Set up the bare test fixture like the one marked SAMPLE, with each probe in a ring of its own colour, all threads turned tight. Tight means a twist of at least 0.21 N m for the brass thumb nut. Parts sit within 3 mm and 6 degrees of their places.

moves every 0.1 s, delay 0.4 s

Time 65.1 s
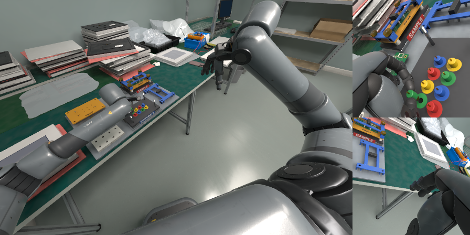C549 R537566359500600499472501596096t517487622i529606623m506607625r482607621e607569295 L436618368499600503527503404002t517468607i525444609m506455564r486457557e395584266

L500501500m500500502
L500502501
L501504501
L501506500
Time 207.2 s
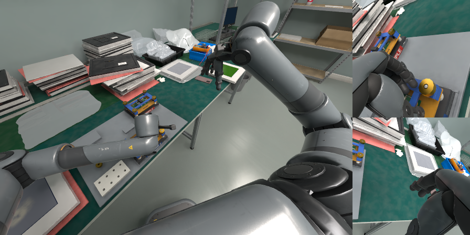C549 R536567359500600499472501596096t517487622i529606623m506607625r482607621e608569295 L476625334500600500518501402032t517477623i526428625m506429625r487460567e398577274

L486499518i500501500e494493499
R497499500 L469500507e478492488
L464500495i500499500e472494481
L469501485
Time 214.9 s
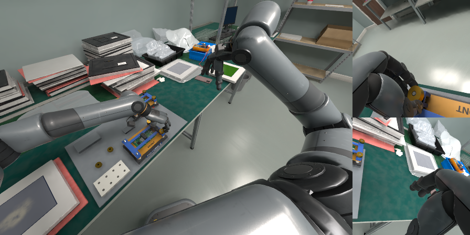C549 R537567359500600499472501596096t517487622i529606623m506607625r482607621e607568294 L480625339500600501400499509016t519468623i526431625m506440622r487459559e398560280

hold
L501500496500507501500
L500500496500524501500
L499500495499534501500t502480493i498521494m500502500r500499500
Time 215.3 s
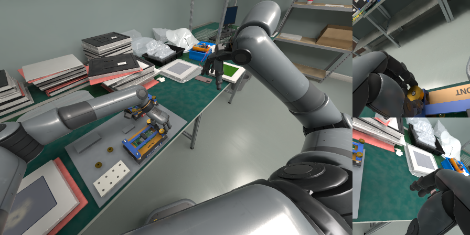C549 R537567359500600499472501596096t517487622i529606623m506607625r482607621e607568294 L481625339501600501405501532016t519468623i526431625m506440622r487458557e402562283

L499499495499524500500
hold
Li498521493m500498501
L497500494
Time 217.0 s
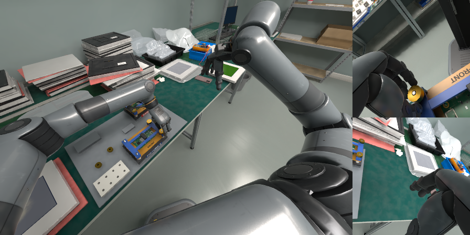C549 R536567359500600499472501596096t517487622i529606623m506607625r482607621e607568294 L481625338501600500423501563033t516477623i526424625m506430623r487458560e411563288

Lt499495500
L500497500t499495500m500501500
L498486500500499500500
R499500501 L492477498500496500500t500499500e487485496
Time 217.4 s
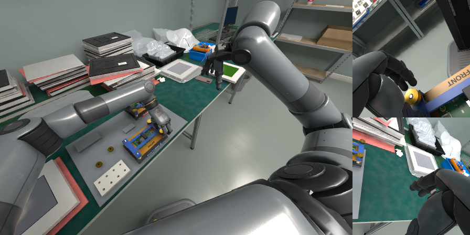C549 R537567359500600499472501596096t517487622i529606623m506607625r482607621e607569294 L481625338501600500423500563043t517484624i526426624m506424625r487459565e411563288

L476474494500489500500t500501500
L461478490500482500500
L452485487500478500500
L450492486500477500500
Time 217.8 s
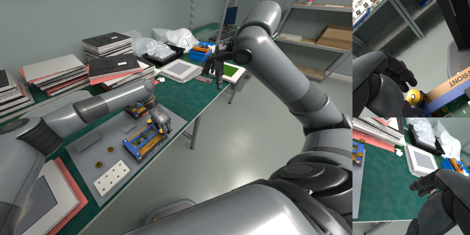C549 R537567359500600499472501596096t517487622i529606623m506607625r482607621e607569294 L480621338501600500422500562037t516479624i526426625m506426625r487460566e408560287

L450498487499477500500e462489457
L450501487499477500500e467489455
L450504487499477500500e472488455
L450508487500477500500
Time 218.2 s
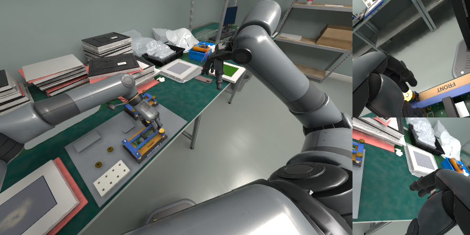C549 R537566359500600499472501596096t517487622i529606623m506607625r482607621e607568295 L464613334500600501408500539038t516480624i526426625m506426625r487460566e389556273

L450511487500477500500
L452515487500478500500
L455520488500479500500
L459525489500481500500
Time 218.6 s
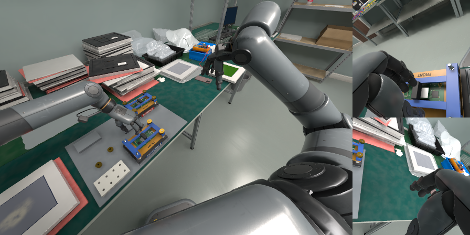C549 R537567359500600499472501596096t517487622i529606623m506607625r482607621e607569294 L442614329500600501400500505038t516480624i526426625m506426625r487460566e377551254

L467531491500485500500
L477533494500490501500e499503492
L488528497500495501500
L496519499500498500500
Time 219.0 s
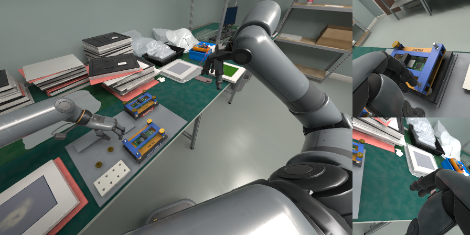C549 R537566359500600499472501596096t517487622i529606623m506607625r482607621e607568295 L422621324500600501404501473038t516480624i526426625m506426625r487460566e372549238

L500510499
hold
hold
L501506500
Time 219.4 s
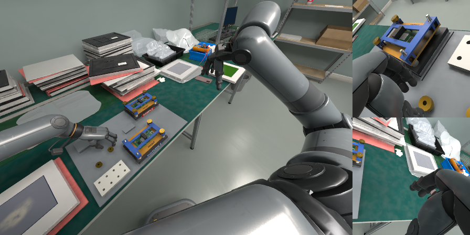C549 R537567359500600499472501596096t517487622i529606623m506607625r482607621e607569294 L413634322500600501408500460038t516480624i526426625m506426625r487460566e371552236

L501511500
L501513500
L500511500
L500506499
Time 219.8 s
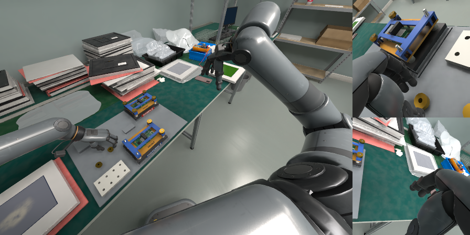C549 R537567359500600499472501596096t517487622i529606623m506607625r482607621e607569294 L413637322500600501408500460038t516480624i526426625m506426625r487460566e371552236

hold
L501500500
hold
Lt501497500i500502500m500503500
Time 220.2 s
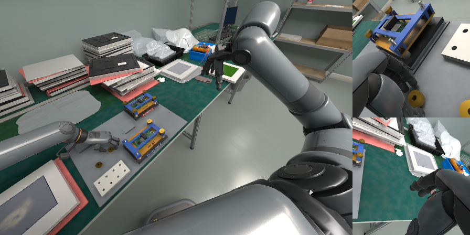C549 R537567359500600499472501596096t517487622i529606623m506607625r482607621e607569294 L414641321500600501408501460038t516480624i526426625m506426625r487460566e372555237

Lt501495500i500505500m500505500
Lt500494500m500505500
Lt500495500i500505500m500505500
Lt500495500i500505500m500505500
Lt500496500i500505500m500505500
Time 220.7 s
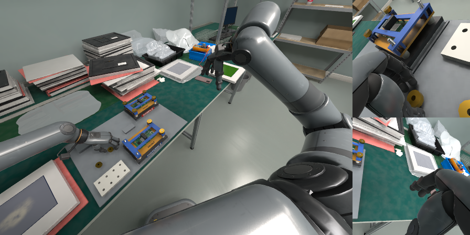C549 R537567359500600499472501596096t517487622i529606623m506607625r482607621e607569294 L414641321500600501408500460035t517479624i526427625m506427625r487460566e372555237

Lt500495500i500505500m500505500
Lt500501500i500499500m500506500
Lt501495498i500502499m500501499
Lt501491497i500503499m500502498r500500498
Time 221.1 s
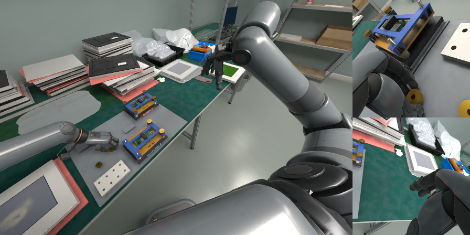C549 R537567359500600499472501596096t517487622i529606623m506607625r482607621e607569294 L414641322500600501408500460023t517473624i525433625m506434625r487460566e372555237

L500498500500499500500t501490497r500500497
L502490501500493500500t500492498i500504499
L505481501500487501500t500493499m500504499r500500497
L509479501500479501500r500500497
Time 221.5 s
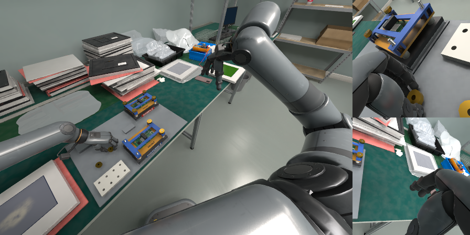C549 R537567359500600499472501596096t517487622i529606623m506607625r482607621e607569294 L414641322500600501408500460021t517473624i525434624m506436625r487460566e372555237

L512482501500472500500
L513484501500470499500t502490498i500505499m500504498r500500497
L514484501500471499500t502489497m500505498
L514485501500470500500r500499497e498510485
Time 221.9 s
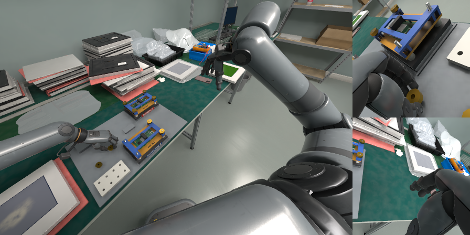C549 R537567359500600499472501596096t517487622i529606623m506607625r482607621e607569294 L415637322499600501413500451020t516472623i525434625m506435625r487460563e371552235

L514485501500468500500e499521488
Re499501501 L515484502500464500500i500506498r500499498e500521496
L516481504501461500500
L517481505501459500500
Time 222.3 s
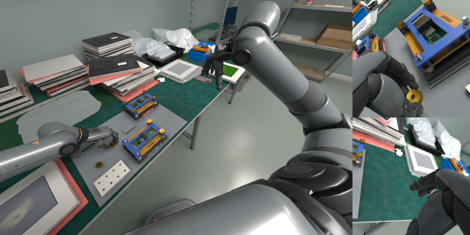C549 R537567359500600499472501596096t517487622i529606623m506607625r482607621e607569294 L421629322499600500444499417020t517471623i525434625m506436624r487460559e371549228

L517482504501459500500t501490498r500499499
L517484503500461501500
L515488502500466501500e512525539
L511495501500475501500e511518531
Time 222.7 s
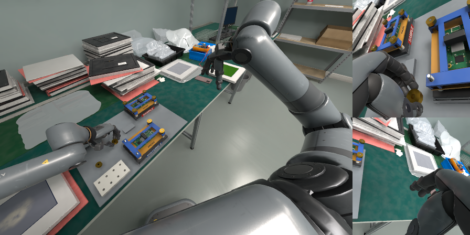C549 R537566359500600499472501596096t517487622i529606623m506607625r482607621e607569295 L427622323499600499495499400020t517471623i525434624m506436624r487458557e371558230

L506500501500486501500
L503501500499494500500
hold
hold
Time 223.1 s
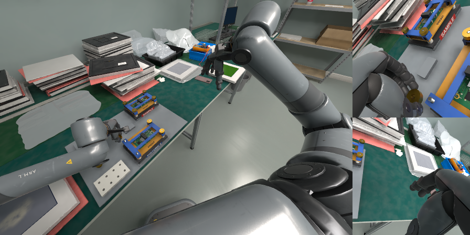C549 R537567359500600499472501596096t517487622i529606623m506607625r482607621e607569294 L433616324500600500546501411020t517471624i525435624m506436624r486458556e375569244

hold
hold
hold
L500500501
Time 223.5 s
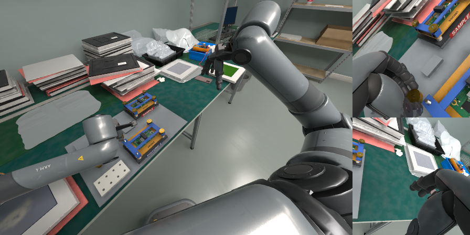C549 R537566359500600499472501596096t517487622i529606623m506607625r482607621e607569295 L434616324499600500554500416020t517471624i525435624m506436624r486458556e377570246

hold
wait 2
L503504501
L506509501
L505510501
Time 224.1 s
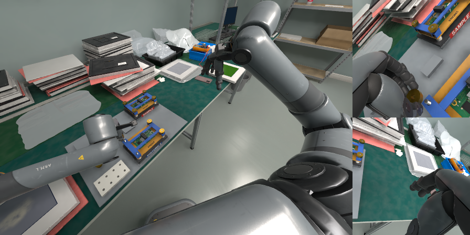C549 R537566359500600499472501596096t517487622i529606623m506607625r482607621e607569294 L434616324499600499554500416020t517471624i525435624m506436624r486458556e377570246

L502508500t501492498i500504500m500504499
L500505500t501493498m500503499
L500504500
L500504500i500504499
L500505500r500500501
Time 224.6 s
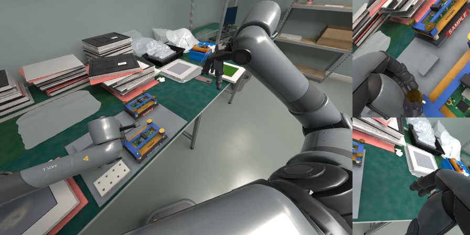C549 R537566359500600499472501596096t517487622i529606623m506607625r482607621e607569294 L436619325499600499554500416020t517471624i525435624m506436624r486458556e378573247

L500506500
L500506500
L500504499
L500502499
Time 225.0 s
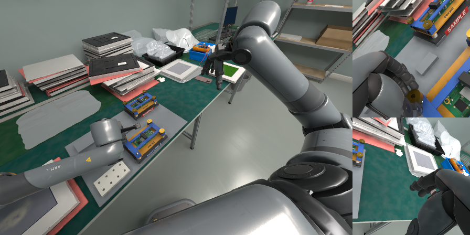C549 R537566359500600499472501596096t517487622i529606623m506607625r482607621e607569295 L436622325499600499554500416020t517472623i525434625m506435625r486458556e378573247

hold
hold
L501501500t500497499i500502499m500502499
Lt500501500i500501500m500501500
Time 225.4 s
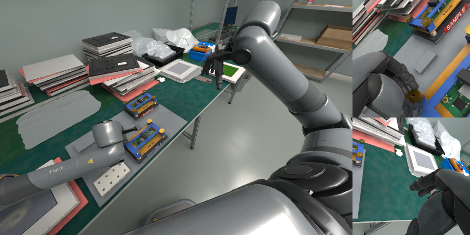C549 R537566359500600499472501596096t517487622i529606623m506607625r482607621e607569295 L436624325499600500554500416020t517472623i525435625m506435625r486457557e378574247

Li500499500m500499500
Lt500501500i500498500m500498500
Lt500502500i500497500m500497500
L500500500t500503500i500497500m500497500
Lt500504500i500496500m500495500r500501503
Lm500497500r500501505
Lr500501505
Lr500501505
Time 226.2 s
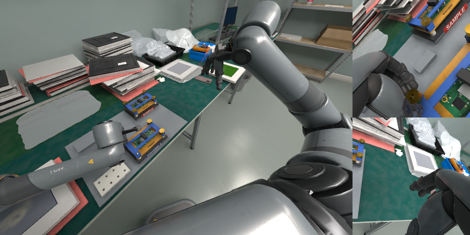C549 R537566359500600499472501596096t517487622i529606623m506607625r482607621e607569295 L436624325499600499554500416025t516474623i525432625m506432625r486457557e378574247

L503500506r500501505
L510500517
L503500517
L484500504e493490492
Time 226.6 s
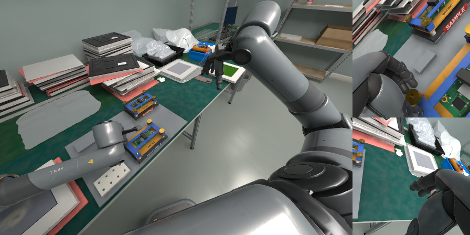C549 R537566359500600499472501596096t517487622i529606623m506607625r482607621e607569295 L436624325499600499554500416032t516477623i526428625m506429625r487459562e378574247

L473500487
L473500475
L484500474t494492499
R497500500 L506501480
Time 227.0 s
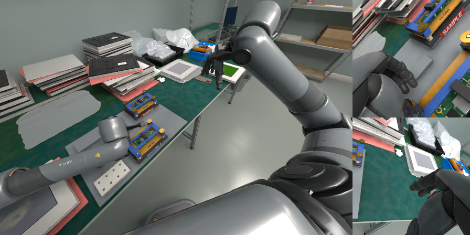C549 R537567359500600499472501596096t517487622i529606623m506607625r482607621e607569294 L437624330499600499554500416033t517478624i526428625m506429625r487460566e379574249

L523501493t500499500
R503501501 L533500509
L530499520i500502500
L520500525i499508499e515508530
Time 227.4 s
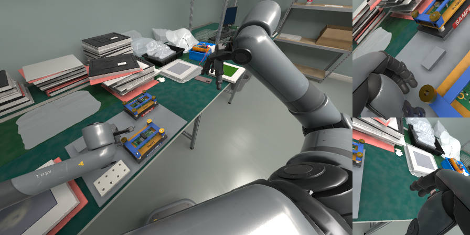C549 R537566359500600499472501596096t517487622i529606623m506607625r482607621e608569295 L430624321500600500554500416033t516478623i526428625m506429625r487460566e376571241

R502500499 L503500522m500506498e506499515
L484499513i500501500m500503499e495492496
R499499499 L471500498e487488479
L468500484e483485468
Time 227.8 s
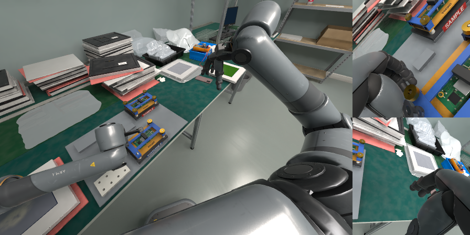C549 R537566359500600499472501596096t517487622i529606623m506607625r482607621e607569294 L441624325499600500554500416035t517477623i526427625m506424626r487460566e382577252

L474501476e485486468
R497500500 L488500475t494492499e490491476
L509501482e499501495
L525501494t500499500
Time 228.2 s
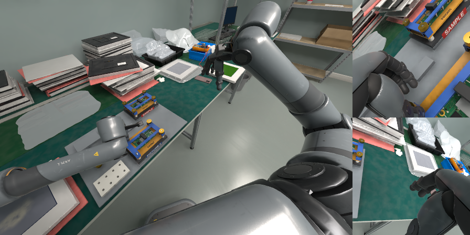C549 R537567359500600499472501596096t517487622i529606623m506607625r482607621e607569294 L434624328500600499554499416037t522482624i526429625m506429624r487460566e377573246

R503500501 L532499510
L531500522
L518500524i499508499
R503500499 L501500521
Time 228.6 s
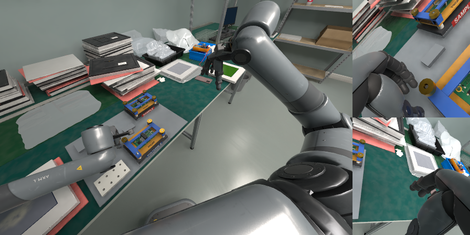C549 R536566359500600499472501596096t517487622i529606623m506607625r482607621e607569295 L433624320500600500554500416031t516477623i526429625m506429624r487460566e377573243

L482500511
R498500499 L469500496i500499500e485484478
L469500483i500499500
L476501475
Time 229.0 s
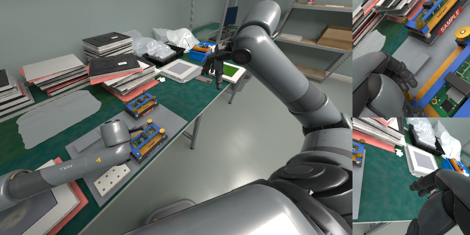C549 R537566359500600499472501596096t517487622i529606623m506607625r482607621e607569294 L441624328499600499554500416032t517478624i526429625m506428624r487460566e382577252

R497499500 L491500476t495491499
L512500483t498496499
L526500497t500499500
R503501500 L533500512
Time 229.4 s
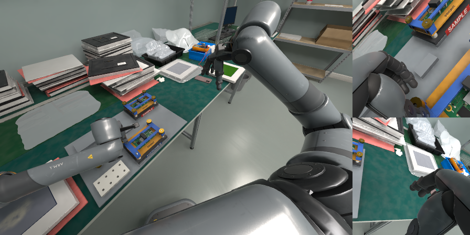C549 R537567359500600499472501596096t517487622i529606623m506607625r482607621e606569295 L430624326499600499554500416037t519483624i526429625m506429624r487460566e375571242

L529500522i500504499
R502500500 L517500525i499508499m500501500
L499501520i500502500m500505499e504497511
L479500510
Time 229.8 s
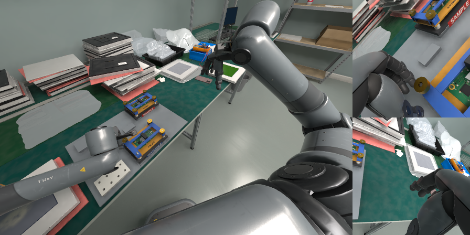C549 R536566359500600499472501596096t517487622i529606623m506607625r482607621e607569295 L436624321499600500555501416035t516477623i526422625m506429624r487460566e379576246

L468500494
L470500480
L477501474
R497500500 L493500476t495492499
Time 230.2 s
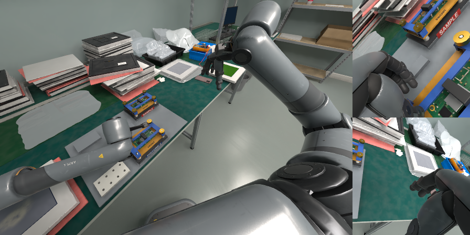C549 R537567359500600499472501596096t517487622i529606623m506607625r482607621e607569294 L440624329499600499554500416032t517477624i526430624m506429625r487460566e381577252

L514500486t499497499
L529500499t500499500e510513521
R503500501 L532500514m500499500e515515533
L529500524
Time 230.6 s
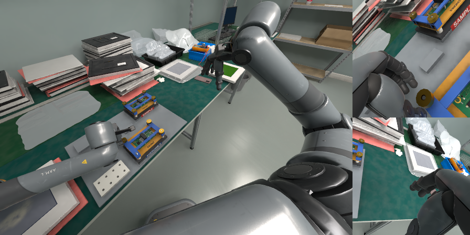C549 R537567359500600499472501596096t517487622i529606623m506607625r482607621e607569295 L429625322499600500554500416033t517479624i526429625m506429624r487460566e375572240

R503500499 L515500524i499507499m500502500
L495500519500501500500i500502500
L477500507
R497499500 L467500492i500499500
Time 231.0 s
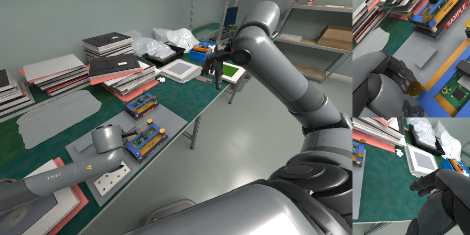C549 R537566359500600499472501596096t517487622i529606623m506607625r482607621e607569294 L439624324499600500555500416035t517477624i526426625m506425625r487460566e381577250

L471501480
L478501473500499501500t494496499
R497500500 L496500477t495492499e493492483
L517500487t499498499e502504504
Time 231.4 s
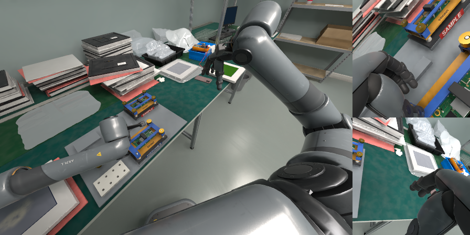C549 R537567359500600499472501596096t517487622i529606623m506607625r482607621e607569294 L436624329500600500553500415033t520479624i526430625m506429625r487460566e378575247

L530500501e511515522
R503501500 L533500516e517519533
R502500500 L527500524i499507499e517513533
R503500500 L513500525i499508499
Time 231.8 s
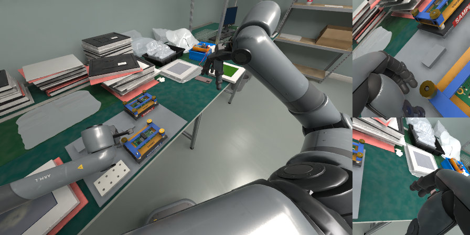C549 R536566359500600499472501596096t517487622i529606623m506607625r482607621e607569295 L431625320499600500554500416032t516477624i526429625m506429625r487460566e376573241

L493500518i500502500m500505499
R500499499 L475500505
R497499499 L467500490
L471500477i500499500
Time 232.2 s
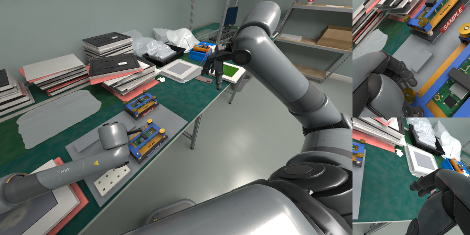C549 R537567359500600499472501596096t517487622i529606623m506607625r482607621e607569294 L441625327499600500554500416033t516477623i526428625m506427625r487460566e382578252

L481501474
L500500478t497493500m500499500e494493486
L519500489t500498500
L531500504
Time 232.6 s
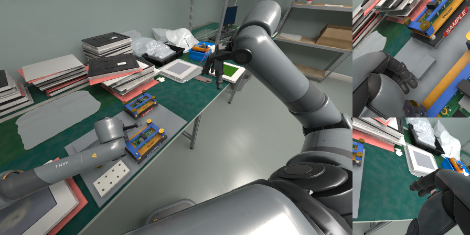C549 R536566359500600499472501596096t517487622i529606623m506607625r482607621e606569295 L432624327500600500554500416038t521484624i526430625m506429625r487460566e376573243

L531500517
L525500524t500501500i499508499
R503500499 L510500523i499506499m500505499
L490500517i500501500m500505499
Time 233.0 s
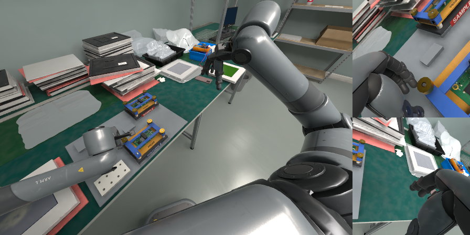C549 R537566359500600499472501596096t517487622i529606623m506607625r482607621e607569295 L434625320499600500555501416033t516477623i526425625m506429625r487460566e378575244

L474500504m500501500e488487485
R497499500 L467500488
L473500477
R498499500 L483500473t495493499
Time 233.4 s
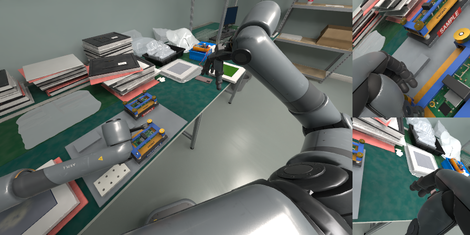C549 R537567359500600499472501596096t517487622i529606623m506607625r482607621e607569294 L440625329499600499554500416032t517477623i526430624m506428625r487460566e381578252

L503500479t497494499
L522500491t499498500
R502501500 L532500506
L532500519e517515535
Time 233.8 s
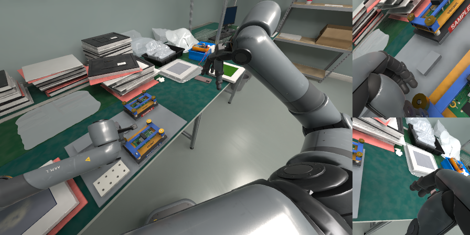C549 R537566359500600499472501596096t517487622i529606623m506607625r482607621e607569295 L430625324499600500554500416035t517480624i526429625m506429625r487460566e375572240

L519500518t501500500i499509499
R503500500 L498499507500502499500m500504499
L484499499i500501500m500505499
L487500497
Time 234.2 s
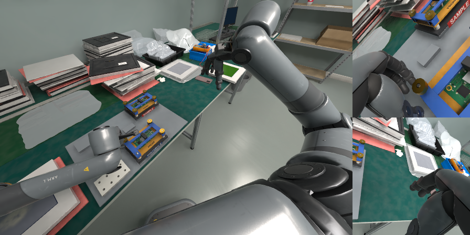C549 R537566359500600499472501596096t517487622i529606623m506607625r482607621e608569295 L438625322499600500555501416036t516477623i526422625m506428625r487460566e380577248

R497499499 L494500498i500499500
L499500500
Lm500499500
R501500500 L500500501t500495500i499506500m500505500
